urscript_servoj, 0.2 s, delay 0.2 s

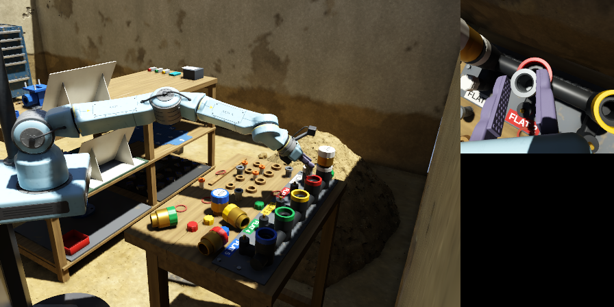R joints -3 79 -64 45 -72 -41 -33, 888 -211 151, 77 -18 -61, -22 -97 0, 29. Torso joints 583. Base. Camera 341 -1201 674, 25 88 -41, 97 -26 3
servoj([-0.0598, 1.3765, -1.1172, 0.7906, -1.2624, -0.7168, -0.5786])
rq_move(151)
set_torso([0.583])
set_base([0.000, 0.000, 0.0000])

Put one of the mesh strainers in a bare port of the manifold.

servoj([0.0037, 1.4566, -1.1420, 0.6208, -1.3245, -0.6941, -0.4498])
rq_move(159)
set_base([0.000, 0.000, -0.0005])
